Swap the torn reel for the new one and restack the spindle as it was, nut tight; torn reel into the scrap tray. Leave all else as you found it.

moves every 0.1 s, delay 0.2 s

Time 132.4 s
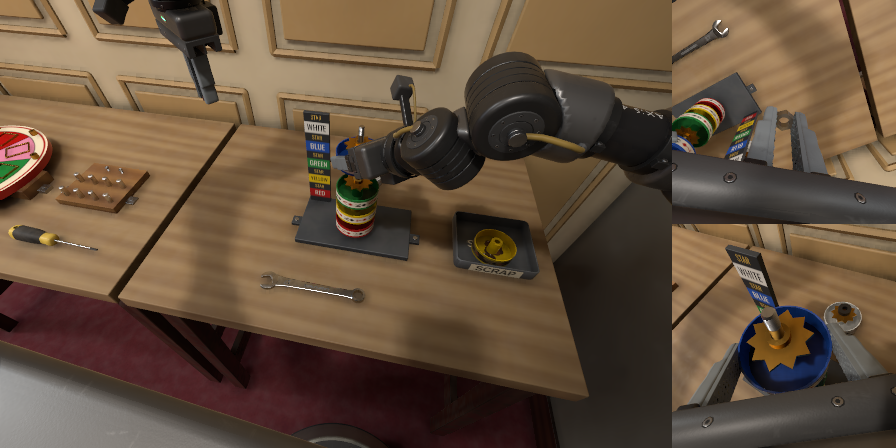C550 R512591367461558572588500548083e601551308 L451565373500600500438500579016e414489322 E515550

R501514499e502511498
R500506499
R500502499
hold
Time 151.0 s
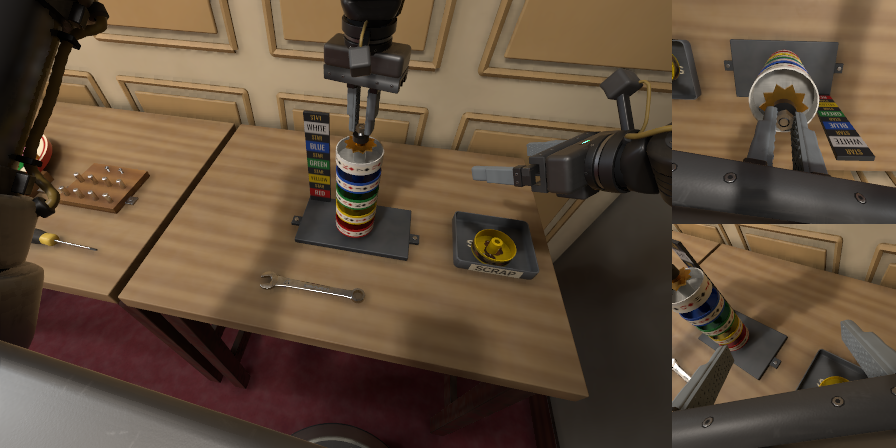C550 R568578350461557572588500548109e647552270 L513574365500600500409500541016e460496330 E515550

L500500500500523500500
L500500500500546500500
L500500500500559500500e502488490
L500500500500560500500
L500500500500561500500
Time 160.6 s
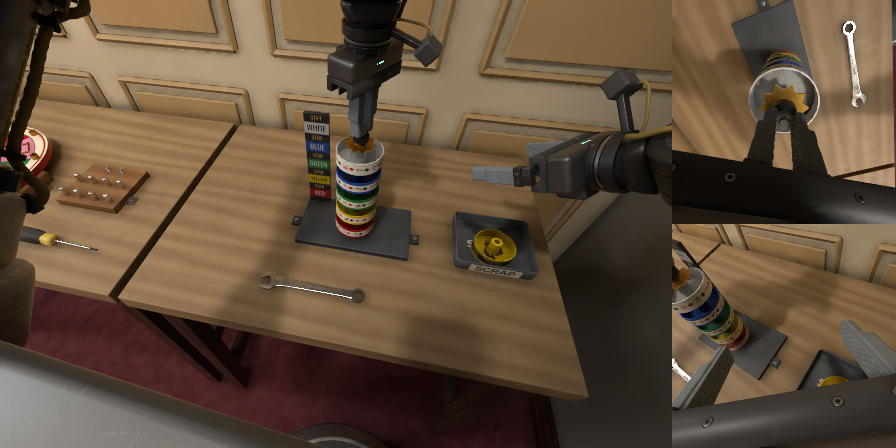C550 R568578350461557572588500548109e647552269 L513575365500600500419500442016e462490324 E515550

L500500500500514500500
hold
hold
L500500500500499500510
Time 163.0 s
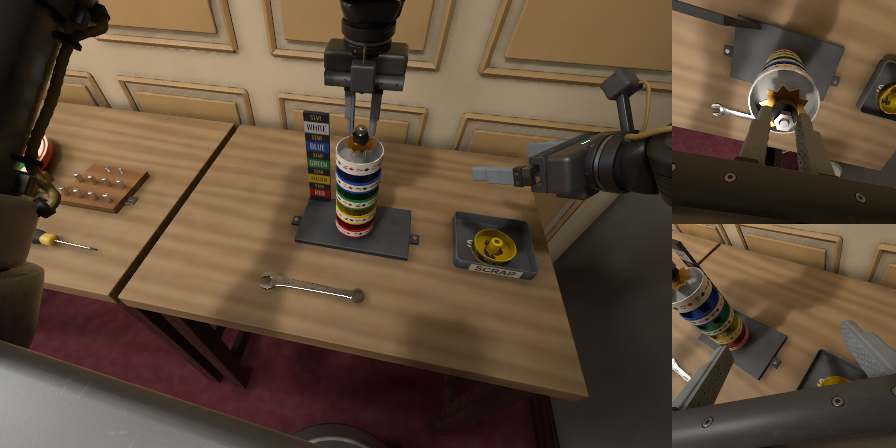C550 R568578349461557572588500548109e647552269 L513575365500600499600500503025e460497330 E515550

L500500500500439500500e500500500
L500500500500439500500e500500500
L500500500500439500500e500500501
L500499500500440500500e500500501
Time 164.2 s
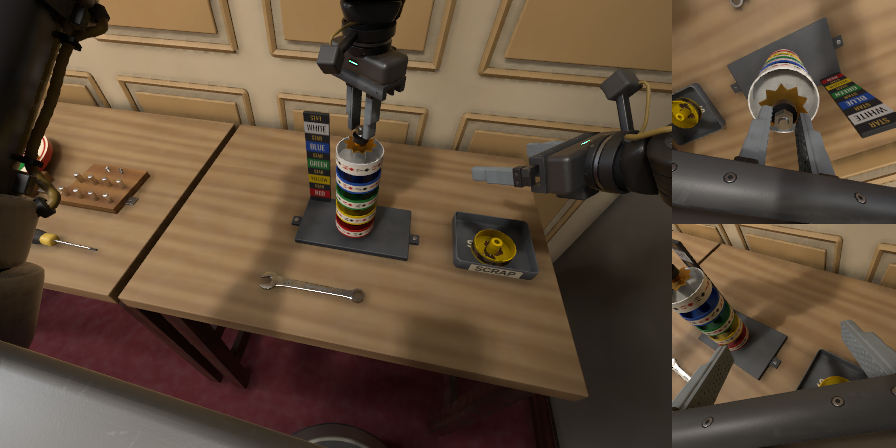C550 R568578350461557572588500548109e647552270 L513575365500600500427500568025e460497330 E515550

hold
hold
L500500500500500500500
L500500500500504500500
L500500500500523500500
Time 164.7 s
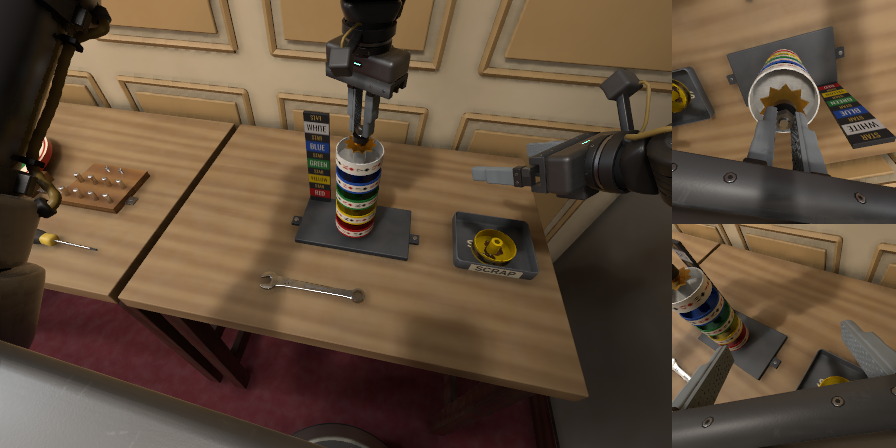C550 R568578350461557572588500548109e647552269 L513575365500600500422500563016e460497331 E515550

L500500500500545500500e501491493
L500500500500558500500
L500500500500560500500
L499500500500560500500
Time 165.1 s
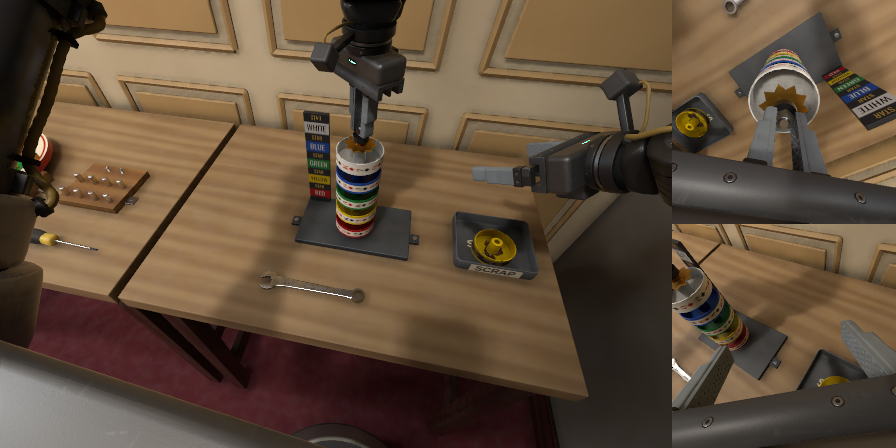C550 R568578350461557572588500548109e647552270 L513575365500600500462500593016e461495329 E515550

L499500500500561500500
L499500500500561500500e503497497
L499500500500561500500e502500500
L499500500500560500500e501501501
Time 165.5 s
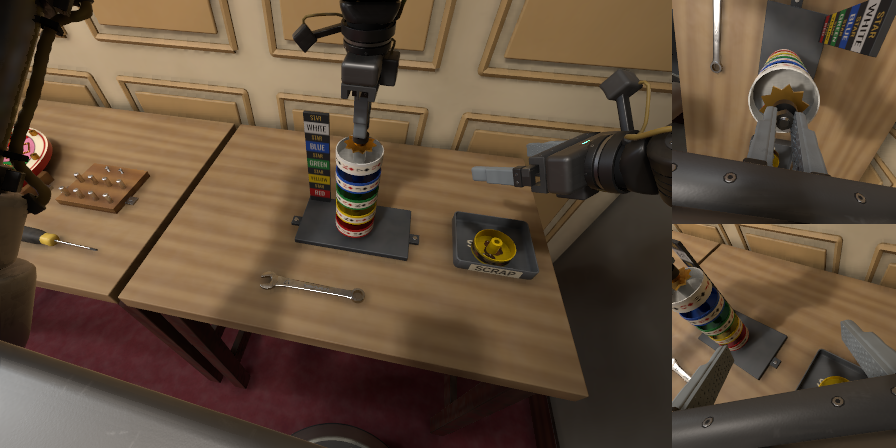C550 R568578350461557572588500548109e647552270 L513575365500600500553500585016e461492326 E515550

L500500500500560500500e502500500
L500500500500560500500e502501500
L500500500500561500500e501500500
L500500500500561500500e501500500
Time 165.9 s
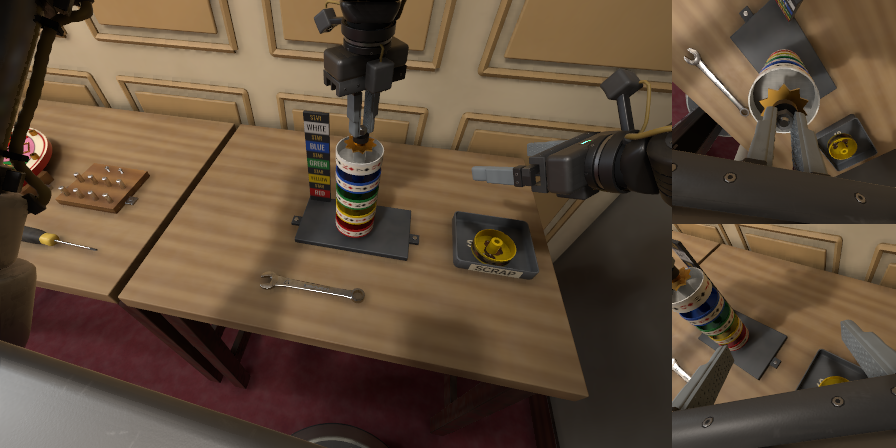C550 R568578350461557572588500548109e647552270 L513575365500600500598500518016e461492326 E515550

L500500500500560500500e501499500
L500500500500561500500e500500500
L500500500500561500500
L500500500500561500500e501499498
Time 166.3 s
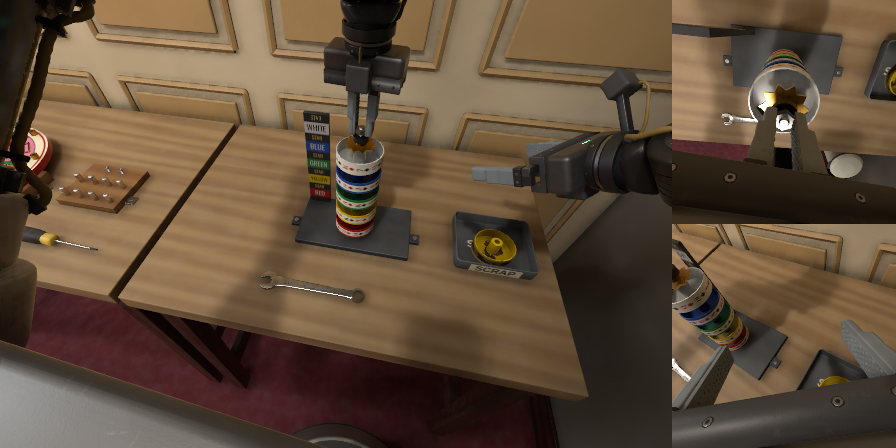C550 R568578350461557572588500548109e647552270 L513575365500600500585500448016e462492326 E515550

L500500500501560500500e499501501
L500500500500561500500e499502502
L500500500500561500500e500500500
L500500500500561500500e500499499
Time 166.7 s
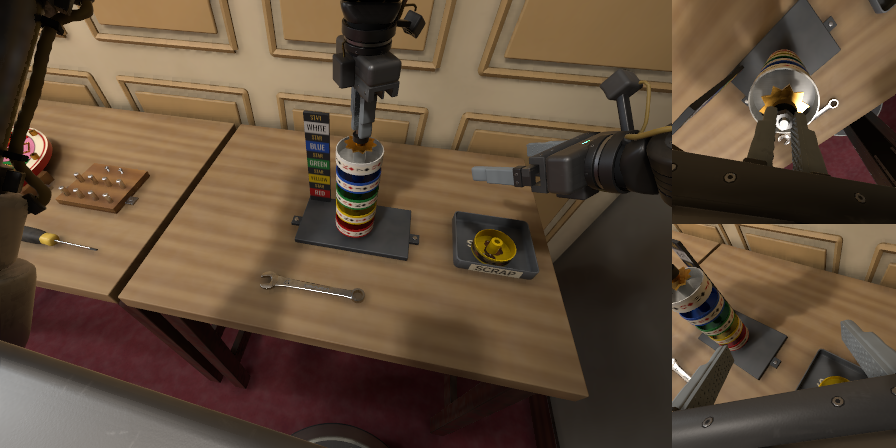C550 R568578349461557572588500548109e647552269 L513575365500600500518500402016e462492326 E515550

L500500500500561500500e499500500
L500500500500560500500e499501501
L500500500500558500500
L500500500500549500500
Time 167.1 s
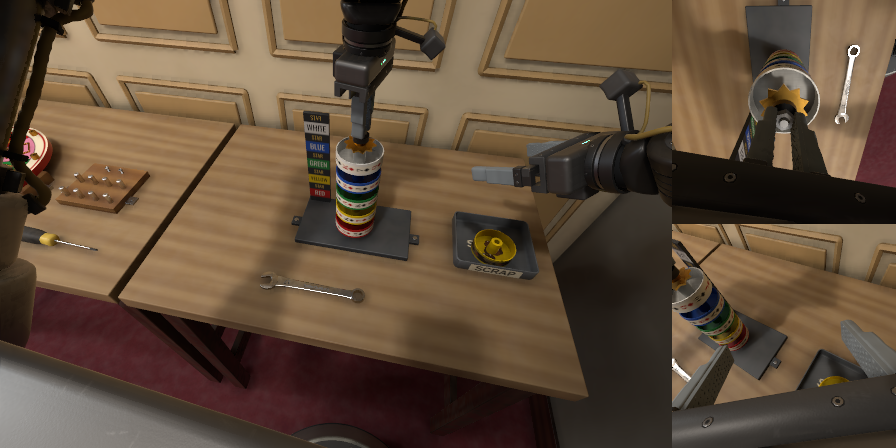C550 R568578350461557572588500548109e647552269 L513575365500600500439500421016e462492326 E515550

L500500500500537500500
L500500500500521500500
hold
hold
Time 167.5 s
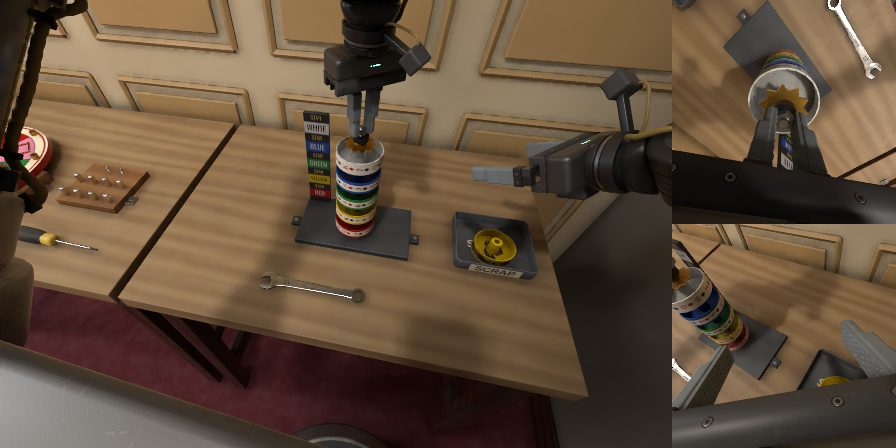C550 R568578350461557572588500548109e647552270 L513575365500600500407500463016e463490324 E515550

hold
L500500500500500500510
L500500500500500500509
hold
hold
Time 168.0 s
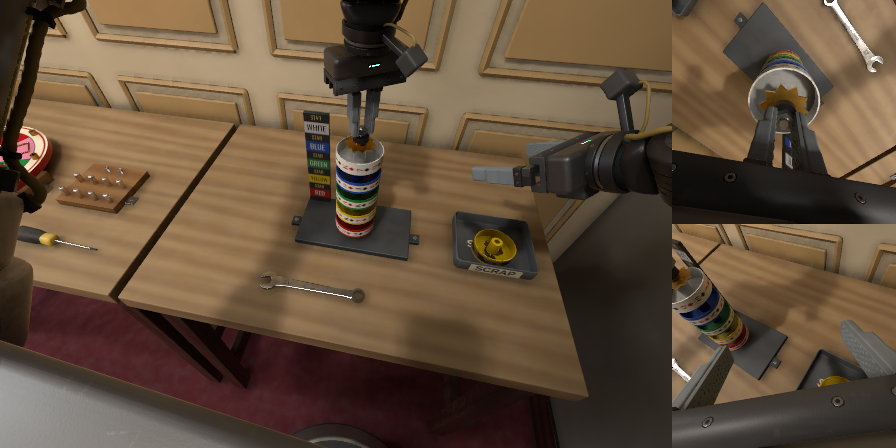C550 R568578350461557572588500548109e647552269 L513575365500600500407500464025e463490324 E515550

L500500500500487500500
L500500500500465500500
L499500500500447500500
L499500500500441500500
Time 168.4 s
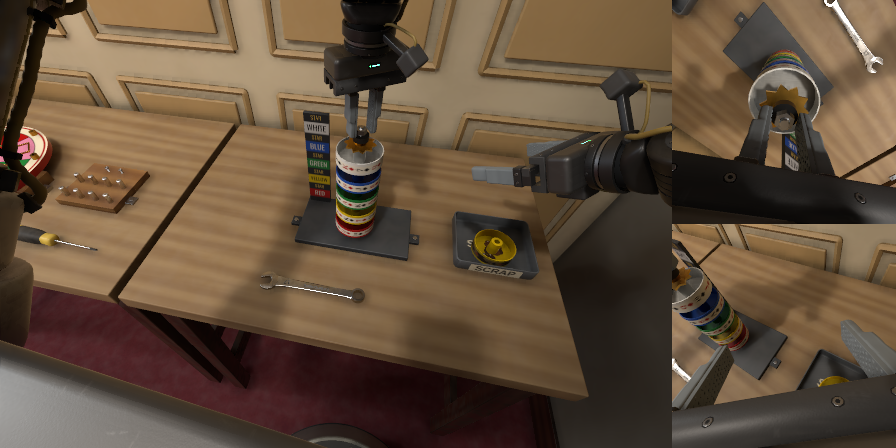C550 R568578350461557572588500548109e647552270 L513575365500600500416500446025e462491325 E515550

L500500499500440500500
L500500500500439500500
L500500500500439500500
L500500500500439500500e498507505
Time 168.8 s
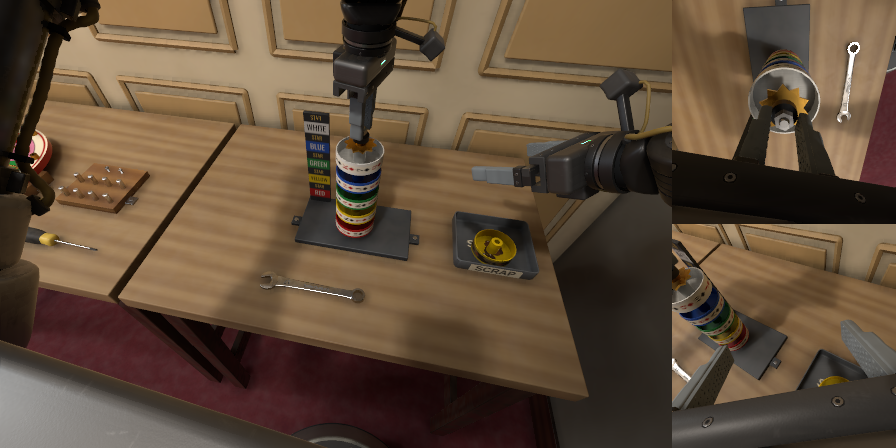C550 R568578350461557572588500548109e647552269 L513575365500600500482500402025e461495329 E515550

L500500500500440500500e500501500
L499500499500440500500e500498499
L500499499500439500500e500500500
L500499500500440500500e500500500
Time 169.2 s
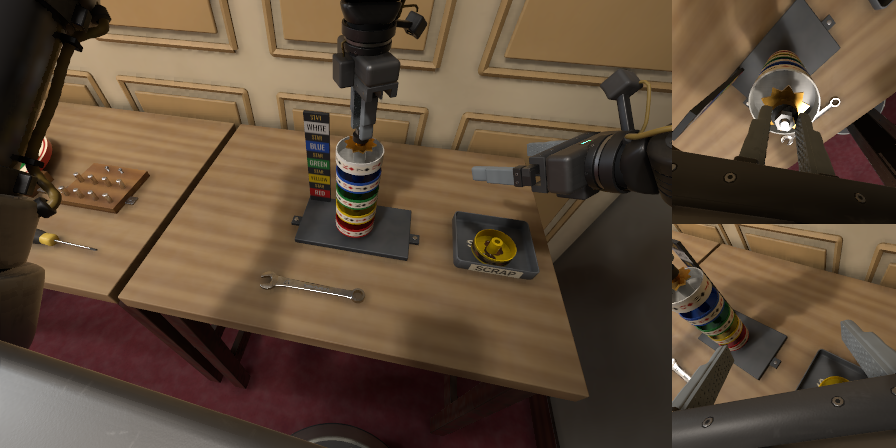C550 R568578349461557572588500548109e647552269 L513575365500600500553500415025e460497330 E515550

L500500500500439500500e501501501
L500500500500440501500e501500500
L500500500500440500500e501499500
L500500500500439500500e500500500
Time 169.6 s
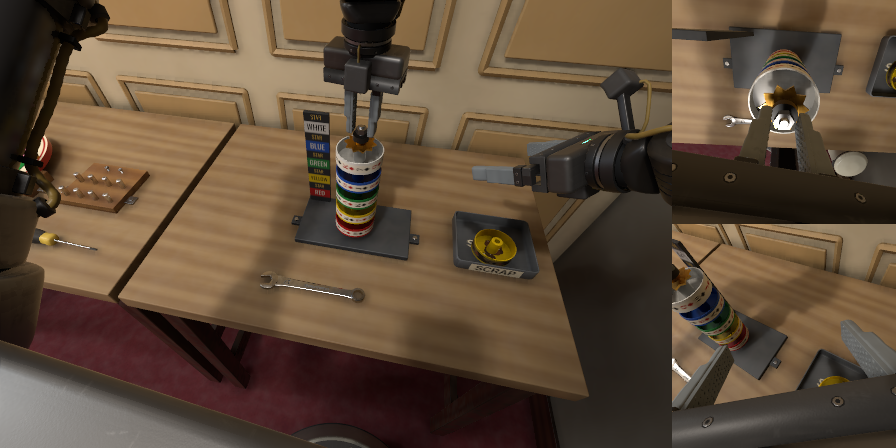C550 R568578350461557572588500548109e647552269 L513575365500600500599500483025e460497330 E515550

L499500500500439500500e499500500
L499500500500439500500e500500500
L500500500500440500500e500500500
L500500500500440500500e500500501
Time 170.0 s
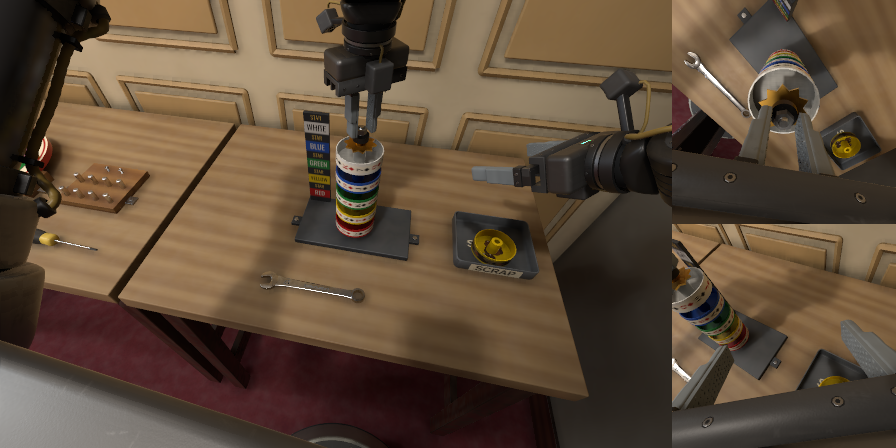C550 R568578350461557572588500548109e647552269 L513575365500600500572500570025e460497330 E515550

L500500499500439500500e500500500
L500500499500439500500e500500500
L500500500500440500500e500501500
L500499500500440500500e500499500
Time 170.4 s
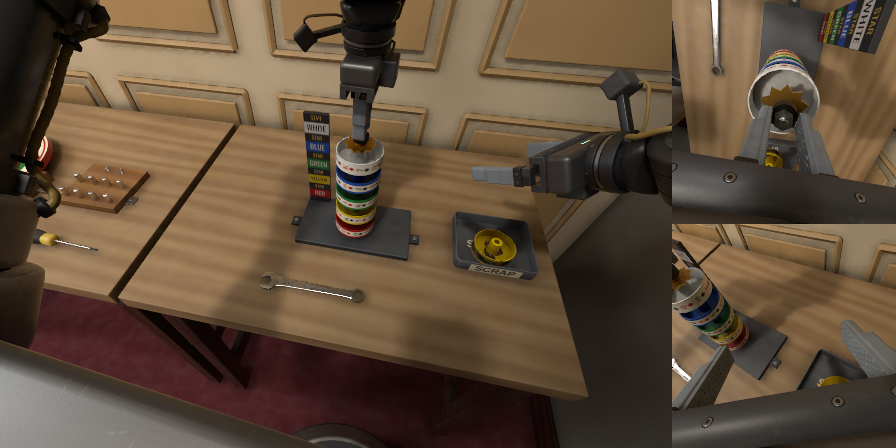C550 R568578350461557572588500548109e647552270 L513575365500600500507500600025e460497330 E515550

L499500500500445500500
L500500500500456500500e500500500
L500500500500472500475
L500500500500487500500e501496497
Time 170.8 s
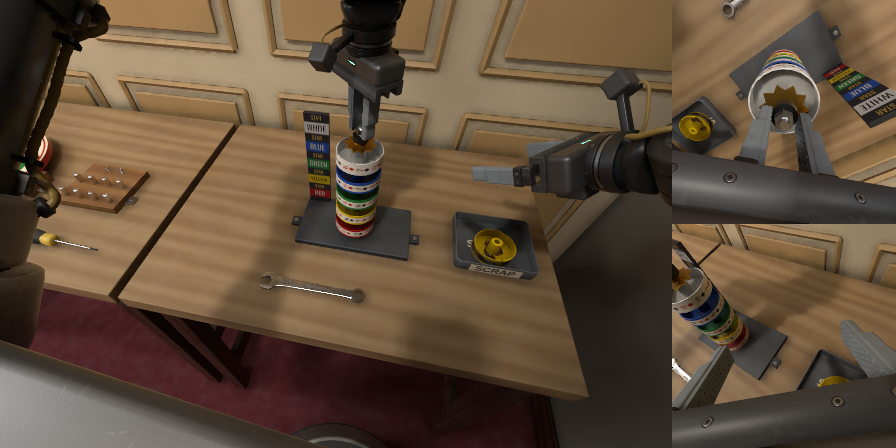C550 R568578350461557572588500548109e647552270 L513575365500600500435500576025e460498331 E515550

hold
hold
L500500500500513500500
L500500500500535500500
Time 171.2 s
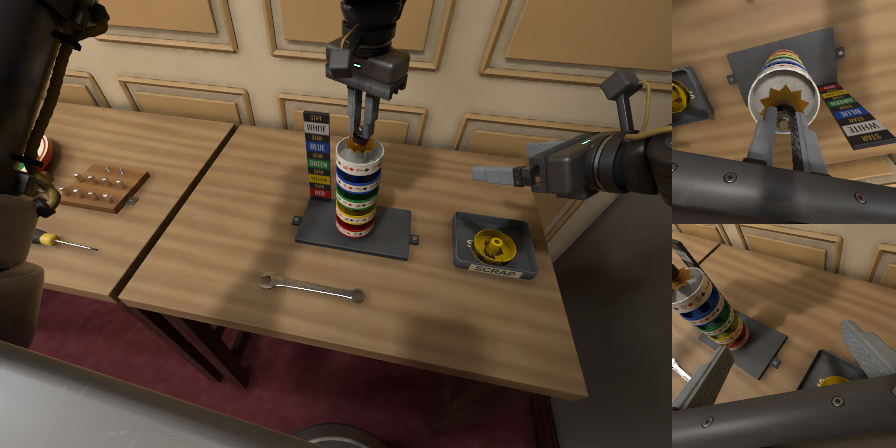C550 R568578350461557572588500548109e647552270 L513576365500600500422500563016e460497330 E515550

L500500500500552500500
L500500500500559500500e503488490
L500500500500560500500
L500500500500561500500e503494494
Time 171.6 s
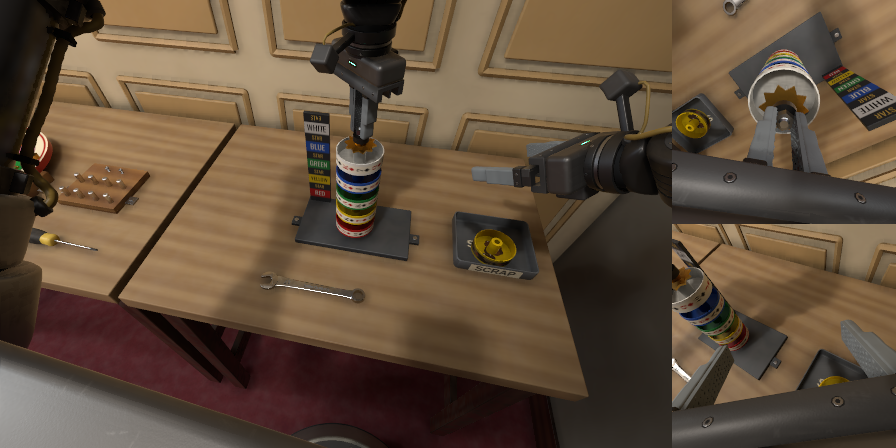C550 R568578350461557572588500548109e647552270 L513576365500600500462500592016e461494328 E515550

L500500500500561500500e501500499
L500500500500561500500e500502501
L500500500500561500500e500500500
L500500500500560500500e501499500
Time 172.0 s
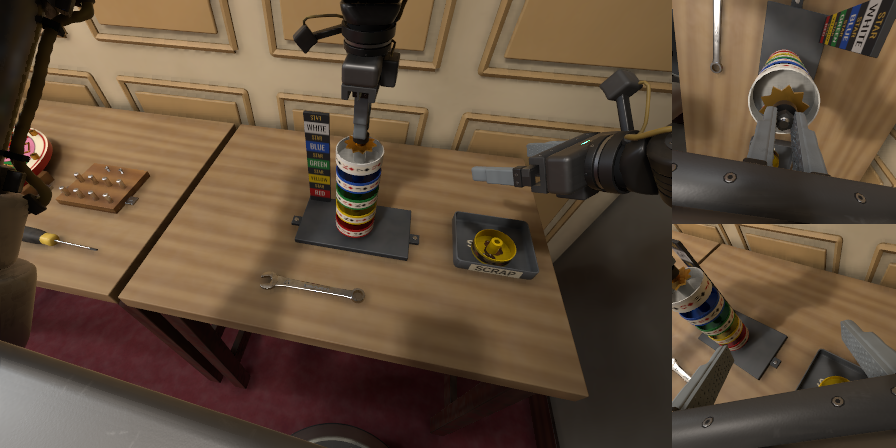C550 R568578350461557572588500548109e647552269 L513575365500600500553500585016e461492326 E515550

L500500500500560500500e500500500
L500500500500560500500e500501501
L500500500500560500500e500501500
L500500500500560500500e500499499
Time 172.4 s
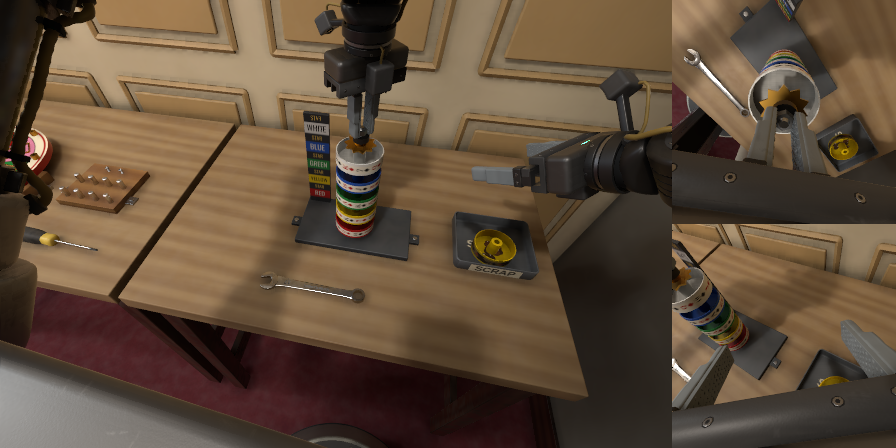C550 R568578350461557572588500548109e647552270 L513576365500600500596500528016e462492326 E515550

L500500500500561500500e500499499
L500500500500561500500e499499499
L500500500500561500500e499499499
L500500500500561500500e499500500
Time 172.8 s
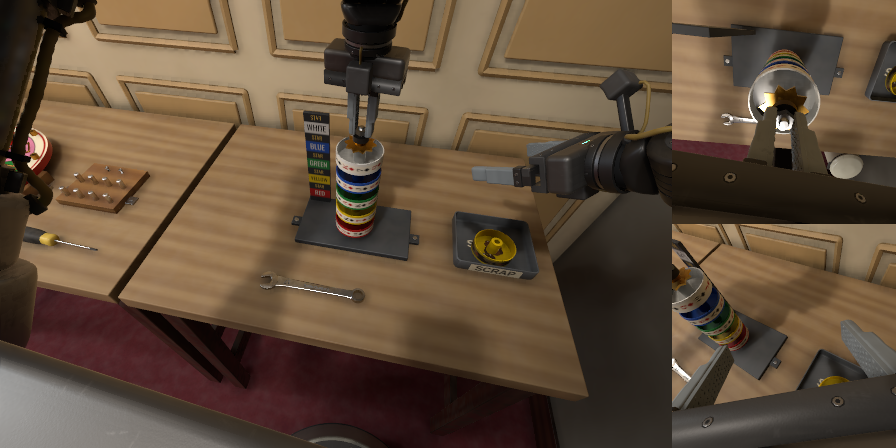C550 R568578350461557572588500548109e647552270 L513576365500600500585500448016e462492326 E515550

L500500500500561500500e499500500
L500500500500561500500e499500500
L500500500500561500500e499500500
L500500500500560500500e499500500
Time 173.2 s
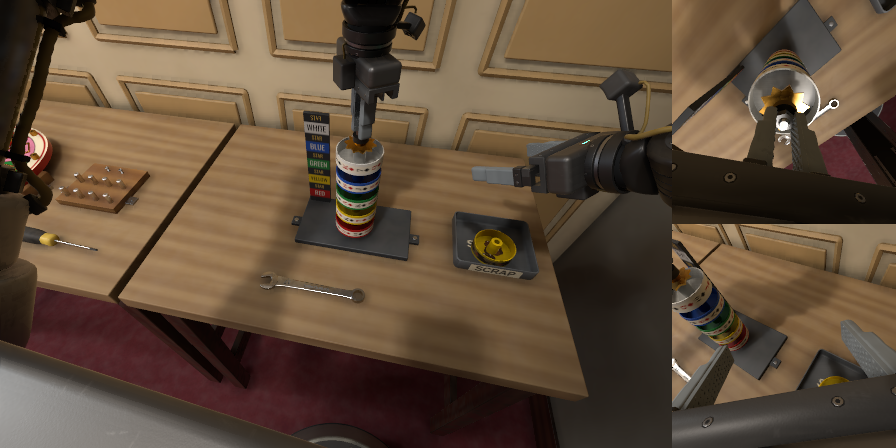C550 R568578350461557572588500548109e647552269 L513576365500600500518500402016e462492326 E515550

L500500500500560500500e499501501
L500500500500561500500
L500500500499554500500
L500500500500544500500
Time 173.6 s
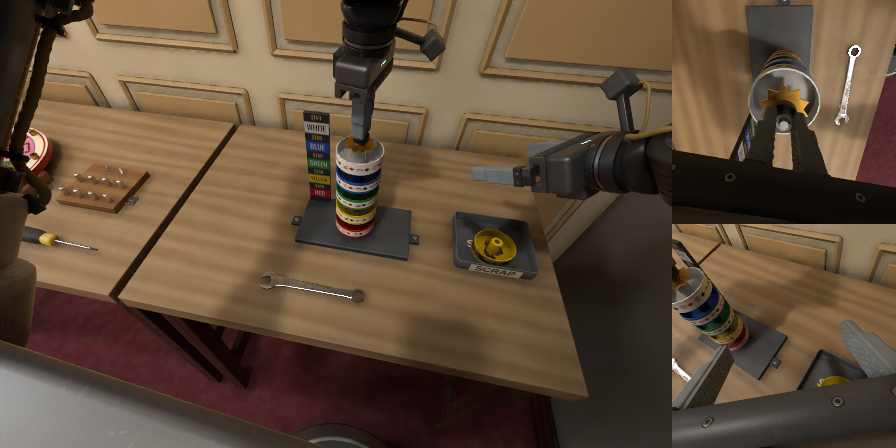C550 R568578350461557572588500548109e647552269 L513576365500600501439500421016e462491326 E515550

L500500500500528500500
L500500500500513500500
hold
hold
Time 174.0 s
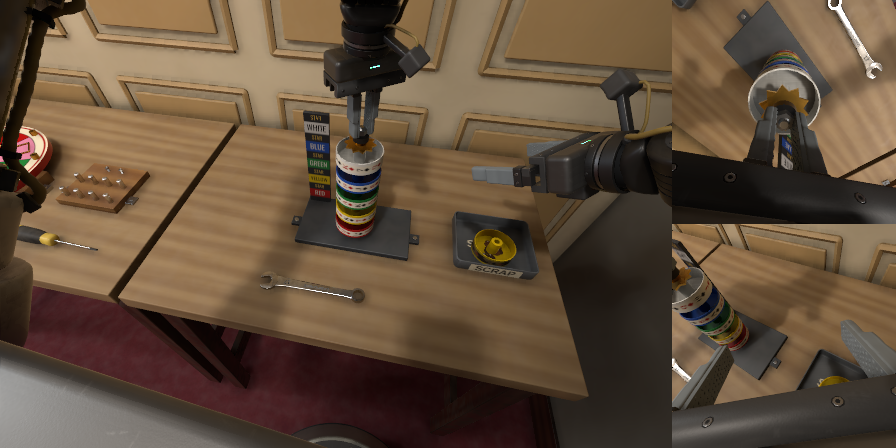C550 R568578350461557572588500548109e647552270 L513576365500600500407500464016e463489324 E515550

L500500500500500500510
L500500500500500500509
hold
hold
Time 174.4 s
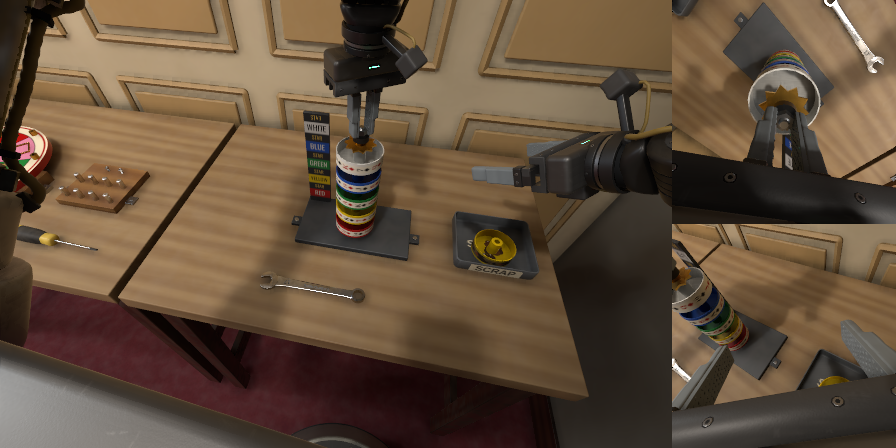C550 R568578350461557572588500548109e647552269 L513576365500600500407500464026e463489324 E515550

L499500500500496500500
L499500500500477500500
L500500500500455500500
L500500500500443500500
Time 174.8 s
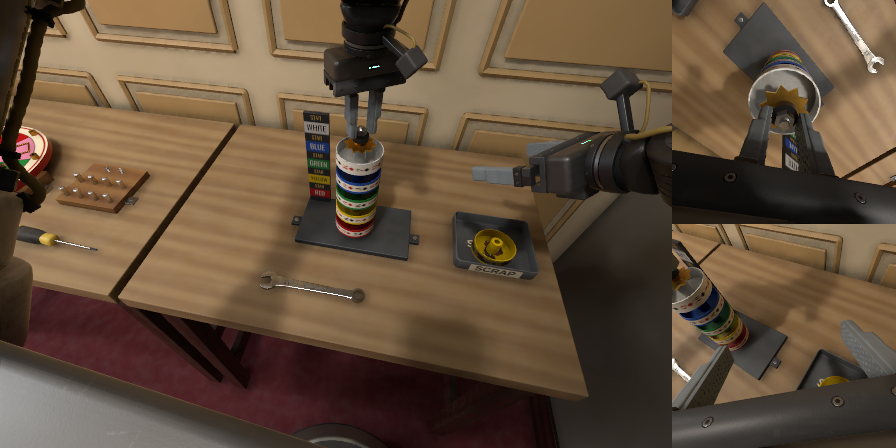C550 R568578350461557572588500548109e647552270 L513576365500600500411500453025e462490324 E515550

L500499500500440500500
L500500500500439500500
L500500499500440500500
L500500500500440500500
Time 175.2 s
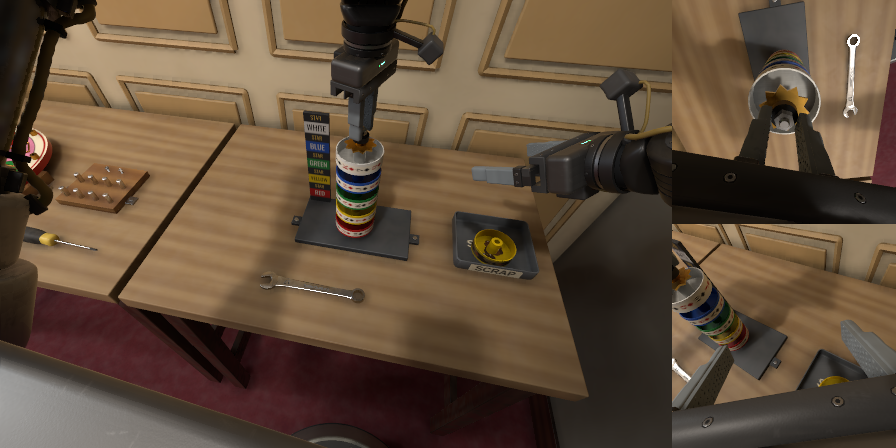C550 R568578350461557572588500548109e647552269 L513576365500600500473500404025e461494328 E515550

L500500500500439500500e499506505
L500500500500440500500e500501500
L500500499500439500500e500500500
L500499499500439500500e500500500
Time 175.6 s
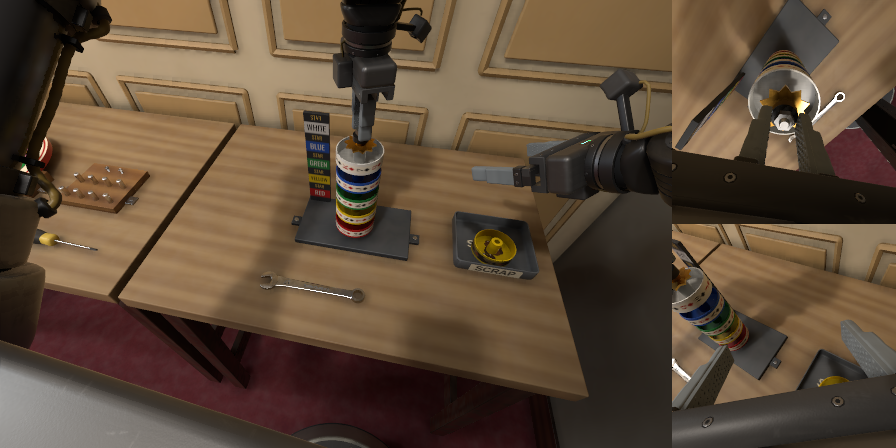C550 R568578349461557572588500548109e647552269 L513576365500600500544500410025e460497330 E515550

L500499500500440500500e500499499
L499500500500440500500e500500500
L499500500500440500500e500501501
L500500500500439500500e500499500
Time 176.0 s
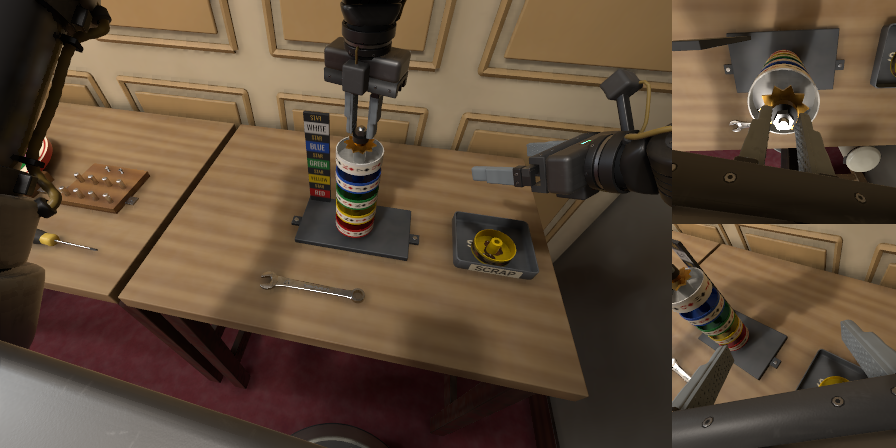C550 R568578350461557572588500548109e647552270 L513576365500600500596500472025e460497330 E515550

L500500500500440500500e501500500
L500500499500440500500e500500500
L500500500500439500500e500500499
L500500500500439500500e500500500
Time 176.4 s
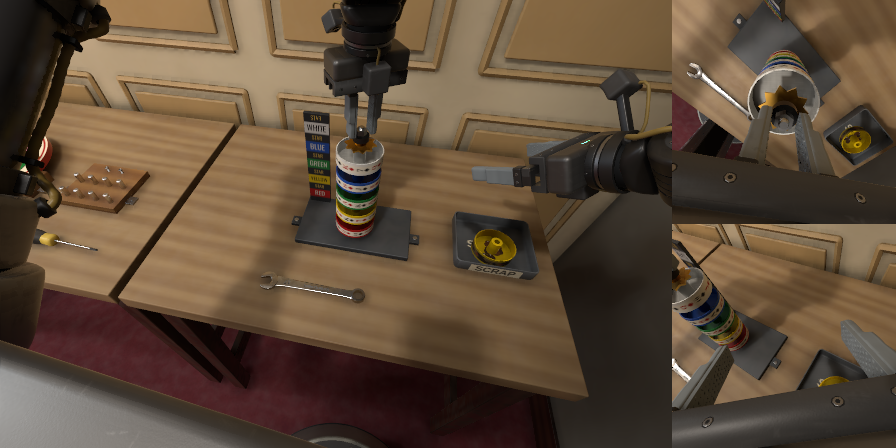C550 R568578350461557572588500548109e647552270 L513576365500600500585500553025e460497331 E515550

L500500500500443500475e500500500
L500500500500463500500
L499500500500484500500
hold
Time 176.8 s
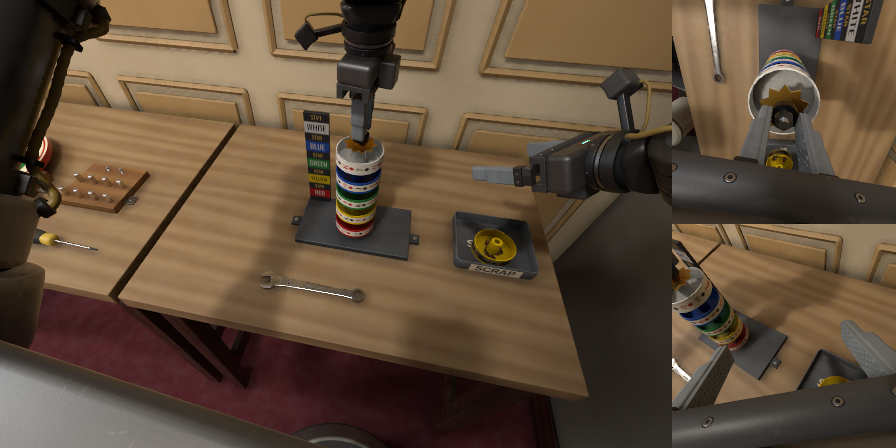C550 R568578350461557572588500548109e647552270 L513576365500600500518500598016e460497331 E515550

L499500500500504500500
L500500500500524500500
L500500500500545500500
L500500500500557500500e504488490
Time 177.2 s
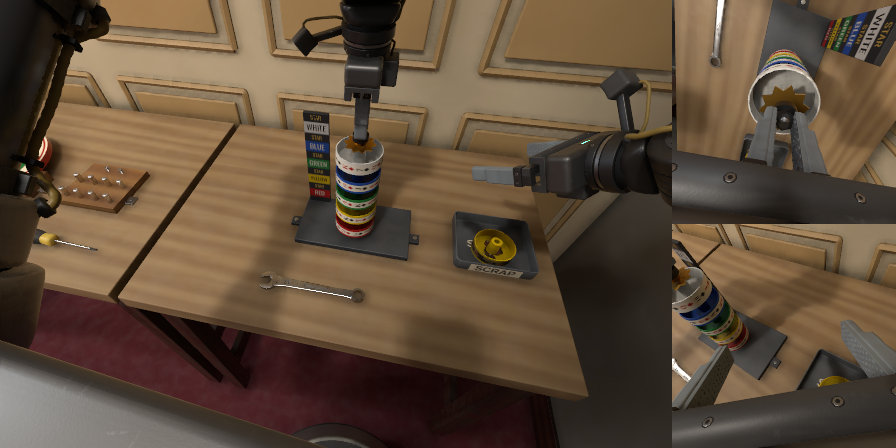C550 R568578350461557572588500548109e647552270 L513576365500600500526500596016e460497330 E515550

L500500500500560500500
L499500500500561500500
L499500500500560500500e502495496
L499500500500560500500e501499499
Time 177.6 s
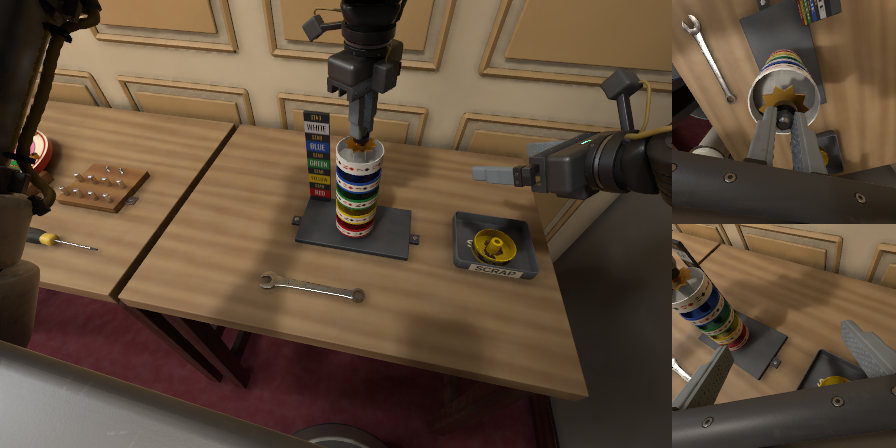C550 R568578350461557572588500548109e647552270 L513576365500600500588500547016e461492327 E515550

L500500500500560500500e500501501
L500500500500561500500e500501501
L500500500500561500500
L500500500500560500500e500499498
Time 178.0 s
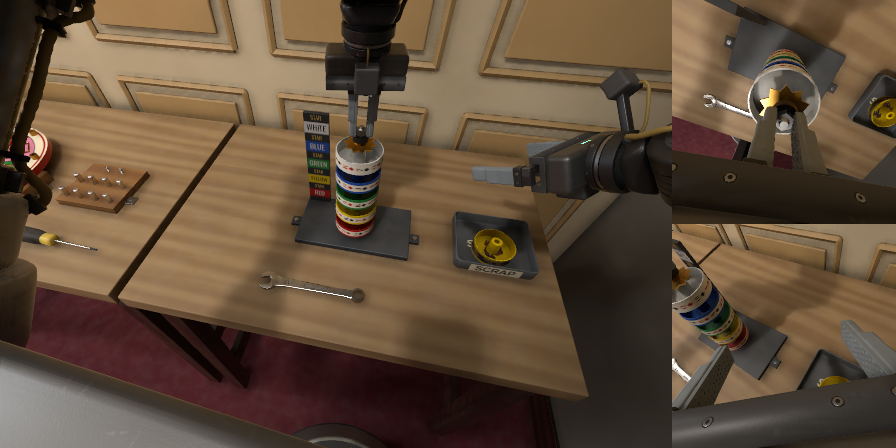C550 R568578350461557572588500548109e647552269 L513576365500600500594500466016e462492327 E515550

L500500500500560500500e499500500
L500500500500561500500e499501501
L500500500500560500500e499499499
L500500500500561500500e499501500
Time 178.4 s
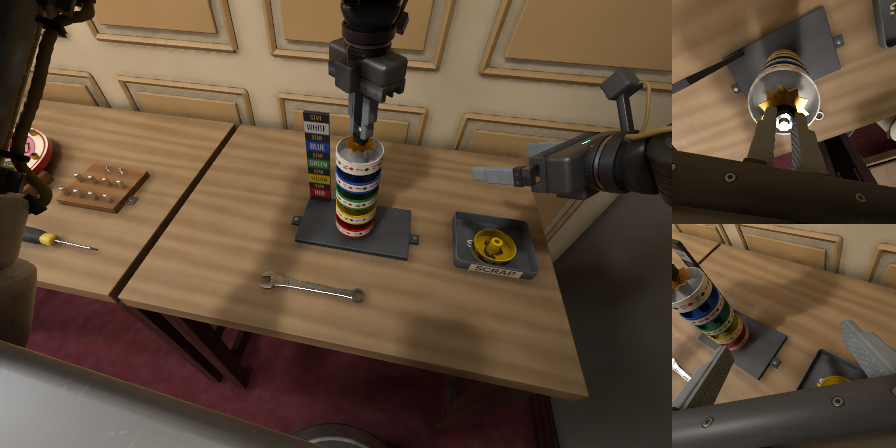C550 R568578350461557572588500548109e647552269 L513576365500600500538500408016e462492326 E515550

L500500500500559500500e499501501
L500500500500551500500
L500500500500541500500e500498498
L500500500500532500500e499502501
